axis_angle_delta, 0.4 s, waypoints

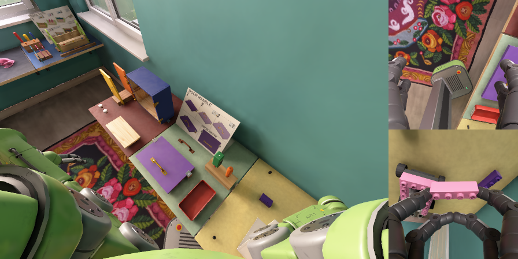R 184 -603 97, -14 -41 -90, 94 -33 1, 56, tips 19 -34 146, 18 38 146, -18 5 139, -18 -5 139. L 269 551 328, 0 0 -100, 90 -44 0, 126, tips 18 74 147, 18 -74 147, -18 -74 147, -18 74 147. Base. Camera 103 6 955, 56 4 -82, 8 -100 0

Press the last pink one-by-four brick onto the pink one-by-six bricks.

right position: -9.8 -5.1 1.0; rotation: 0.01 0.04 -1.00 14.5; gripper: 4.2; thumb: 0.0 4.0 -1.6; index: 0.0 -5.7 -2.7; middle: 0.0 -2.3 -1.5; ring: 0.0 2.4 -1.5
left position: 0.0 -0.1 0.0; rotation: 0.02 -0.21 -0.98 0.9
base: 0.0 0.0 0.0
